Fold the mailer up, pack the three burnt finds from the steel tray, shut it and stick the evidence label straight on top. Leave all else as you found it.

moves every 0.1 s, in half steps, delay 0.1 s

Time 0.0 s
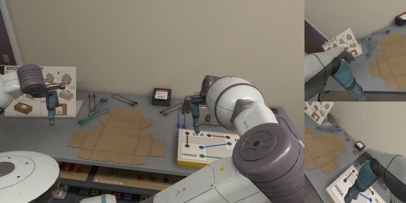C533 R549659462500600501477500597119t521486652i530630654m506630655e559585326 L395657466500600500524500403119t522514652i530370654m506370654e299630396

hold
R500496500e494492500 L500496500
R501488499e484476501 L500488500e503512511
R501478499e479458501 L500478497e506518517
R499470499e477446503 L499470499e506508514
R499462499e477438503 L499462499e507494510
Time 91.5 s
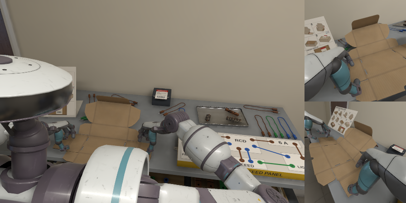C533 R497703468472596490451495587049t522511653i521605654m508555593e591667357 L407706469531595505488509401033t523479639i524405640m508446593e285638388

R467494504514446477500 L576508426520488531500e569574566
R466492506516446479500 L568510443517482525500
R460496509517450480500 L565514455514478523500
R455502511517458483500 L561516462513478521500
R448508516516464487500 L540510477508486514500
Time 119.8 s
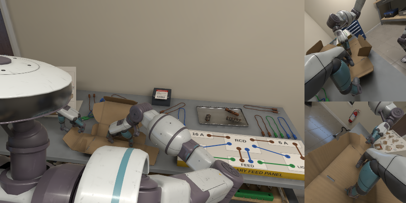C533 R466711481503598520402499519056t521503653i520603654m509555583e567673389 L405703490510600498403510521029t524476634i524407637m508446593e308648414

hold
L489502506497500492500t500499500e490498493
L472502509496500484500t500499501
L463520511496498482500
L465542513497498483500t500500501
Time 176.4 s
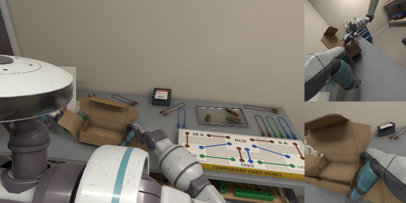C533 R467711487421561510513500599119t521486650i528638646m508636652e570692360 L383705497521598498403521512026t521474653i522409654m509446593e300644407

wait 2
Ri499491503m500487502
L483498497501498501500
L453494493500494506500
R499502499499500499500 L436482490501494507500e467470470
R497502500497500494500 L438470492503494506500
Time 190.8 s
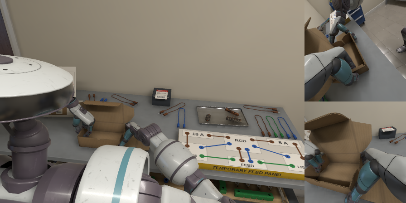C533 R467711487433573509512499599119t521483649i527644643m508639650e568691364 L416707490479598502402479507000t523454651i525430652m509444579e316636425

Rt501505502 L494516500500500492500t504483495i502512496
L492516500499500490500t504486496i501509497
Rt501505501 L492518500497500489500t503488496i501507498
Rt501505501 L494520500497500489500t504490497i501506498
L494520500499500490500t503491497i500505498
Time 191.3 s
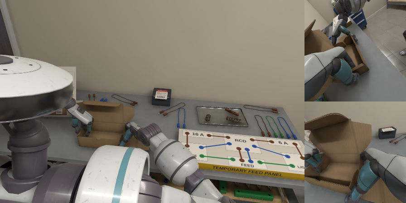C533 R467711487433573509512499599119t521484649i527643643m508639650e568691364 L416707490489599501401489507000t523454652i525430653m509444579e313639422

Rm499497500 Lt503492498i500504499
hold
L494516500499500499500i500503500
Ri500498500 L494516500t502492498i500503499
hold
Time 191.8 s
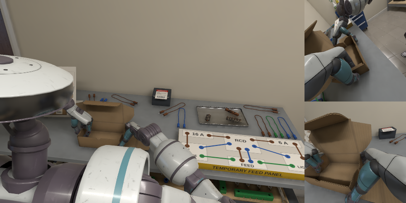C533 R467711487433573509512499599119t521484649i527643643m507638650e568691365 L416708490491600501401491508000t524455652i525429653m509443577e312639422

Lt502493498
Ri499500500 L494518500499500496500i500503499
L494520500499500493500t502492498i500504499
Rt500503501 L492520500497500492500
Rm500498501 L492522500496498490500t498491497
Ri500500501 L492524500496498490500
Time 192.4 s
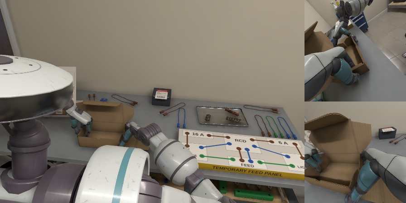C533 R467711487433573509512499599119t521485649i527643643m507639650e568691365 L416708490495600501400494508000t524456652i525430653m509443577e312641420

L492526500497500492500i501504499
L492526500499500493500
hold
Rt499502501m499497501
Ri500500499
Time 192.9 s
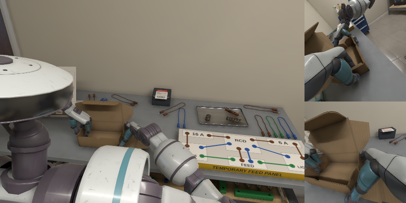C533 R467711487433574509512499599119t522485649i527643643m508639650e568691365 L416708490498600501400498508000t523456652i525431653m509442577e311642419

Rt499502500
Rt499502500 L494526500497498494500t499491498i500503499
Rt499502500 L494526500496500487500t499492498i500502499
Rt499501500i500499501m500499500 L493528499496500482500e489520480
Rt499500500i500498502 L493528499496500479500t500492498e487522479
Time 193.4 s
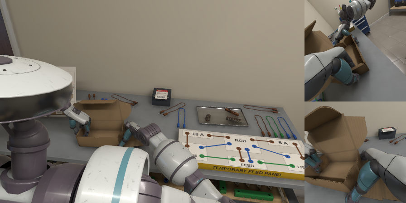C533 R466711487433574509512499599119t521486649i527643642m507637651e568691365 L415709490504600500400504508000t523457653i525431652m509443575e309643417

Rt499499500m501501499 L494530500496500482500i500501500
Rt499499500i500498502m501502499
Ri500497502 L496532499497498494500
hold
Ri500496502m500501500
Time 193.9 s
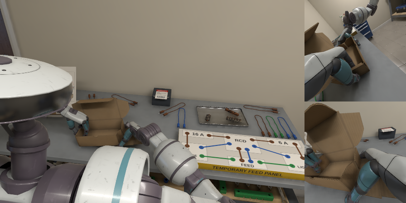C533 R467711487433574509513499599119t521484649i527643644m508638650e568691365 L415709490512599500401512508001t523458653i525431652m509443576e308645416

Rt498499499i500498500m500503499 L497530500496500499500
Rt498495497i500503496m500506496 L500526500497500503500
Rt500484492i501510491m499511491 L500522500497500508500
Rt501479485i502514489m499513489 L501518499497500508500t500492498
Rt500482483i502514490m499513489 L503514500497498508500
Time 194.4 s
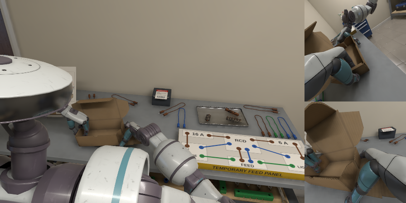C533 R466711487433574509513499599119t520476646i527645640m507644645e568691365 L415709490508600501401508508000t523457653i525431653m509443575e308643417

Rt497488483m499511491 L503510500497498511500
Rt501491487m499507494 L501508499499500513500
Rt504494495 L504504499499500513500t500492498i500503500
Rt506494497 L501502499499500510500
Li501504499
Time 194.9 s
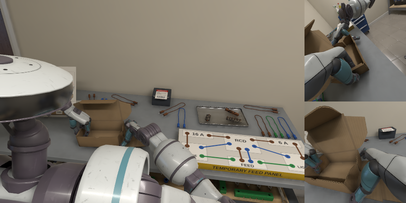C533 R466711487433574509513499599119t517459632i529659630m506660632e568691365 L415708490495600501400495508000t522456653i525430653m509444577e311640420

L500504500t501491498i501505499
Li501506498
Rt501500500
hold
hold
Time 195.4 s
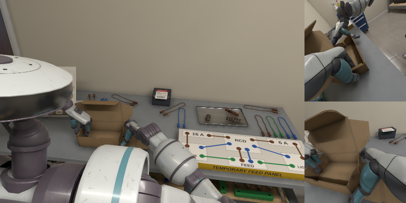C533 R466711487433574509512499599119t521455630i529659630m506660632e568691365 L415708490494600501400494508000t522456653i525430654m509444577e311640420

R500500497497500500500
R501500496
hold
hold
L499504499i501505498
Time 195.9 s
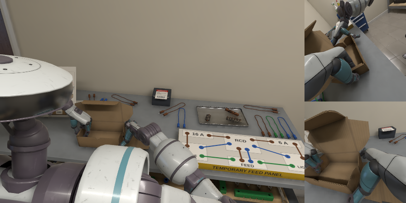C533 R467711487433574508512500599119t521455630i529659630m506660632e568691365 L415708490494600501400494508000t522456653i525430654m509444577e311640420

L497494500499500496500t500496499i500502499m500500501
L496486499497502492500t500501500i500500501
R499502499 L497484500497502492500i500499500
R501502499 L499488499500500494500t500501500
R511500497500500503500 L503492500i500499499m500500499
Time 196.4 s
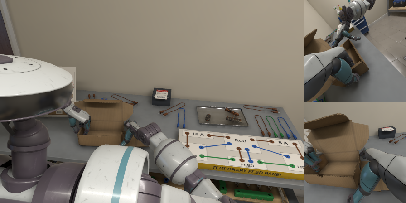C533 R466711487433574508512500599119t521455630i529659630m506660632e568691365 L415706489499600500400499509001t522458654i524429654m509444578e310640419

R523496497500500506500 L506498500t500501500i500499500
R535492496501498507500 L508500500499500501500t500506499i499495500m500501501
R545488497501498507500 L507500499t500510500i499490501m500501506
R561480496500500500500 L508500500500500503500t499511500i498486501m499502510e506492508
R571474491499500493500 L508502500500500503500t499511500i498486501m500501506
